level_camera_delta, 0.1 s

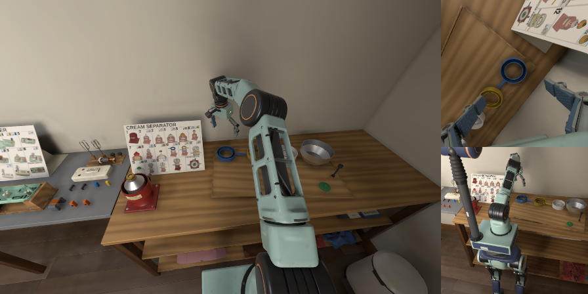R 26 538 731, 12 98 15, -80 1 60, 138. Base. Camera 761, 0 67 74, 100 0 0

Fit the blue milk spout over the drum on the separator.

R509552513502502499500 B500500500
